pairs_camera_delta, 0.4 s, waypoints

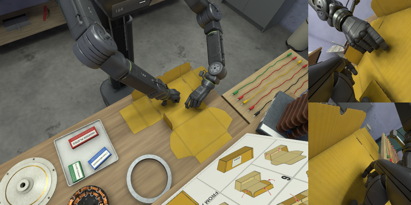R 84 -3 891, 3 60 80, 84 -45 30, 34, tips 12 8 92, 12 71 93, 5 37 62, -8 34 56, -18 33 50. L 188 21 856, -8 80 59, 81 -30 51, 34, tips 13 -8 92, 13 -71 93, 5 -37 62, -8 -34 55, -18 -33 50. Base. Camera 778, 6 -48 -88

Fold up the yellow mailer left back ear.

R: position x=-1 y=+6 z=+11 rotation rx=-0.1 ry=-0.3 rz=+0.3 grip=-3 thumb thumb_x=+4 thumb_y=+3 thumb_z=+2 index index_x=+1 index_y=+2 index_z=+4 middle middle_x=+0 middle_y=+0 middle_z=+0 ring ring_x=+0 ring_y=+0 ring_z=+0 little little_x=+0 little_y=+0 little_z=+0 | L: position x=-3 y=+7 z=+6 grip=+1 thumb thumb_x=-1 thumb_y=+0 thumb_z=+1 index index_x=+0 index_y=+0 index_z=+0 middle middle_x=+0 middle_y=+0 middle_z=+0 ring ring_x=+0 ring_y=+0 ring_z=+0 little little_x=+0 little_y=+0 little_z=+0 | base forward=+0 left=+0 turn_left=+0.0
